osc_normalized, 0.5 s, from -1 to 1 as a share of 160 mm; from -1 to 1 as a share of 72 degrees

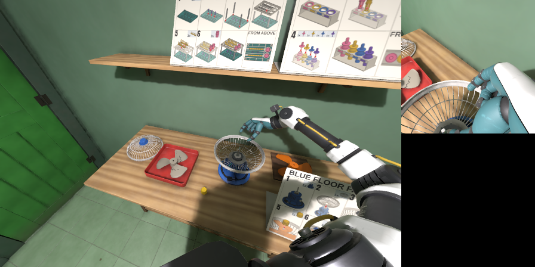R 477 -449 261, 6 63 -77, 99 -14 -5, 44, tips 15 6 124, 15 88 126, 6 43 74, -10 41 66, -21 39 59. Base. Camera 70 -39 704, 72 -29 -63, -37 -93 0

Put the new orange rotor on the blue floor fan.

[-0.001, -0.002, 0.000, 0.000, 0.000, 0.000, 0.09, 0.000, 0.000, 0.000, 0.000, 0.000, 0.000, 0.000, 0.000, 0.000, 0.000, 0.000, 0.000, 0.000, 0.000, 0.000, -0.138, -0.372, 0.051]
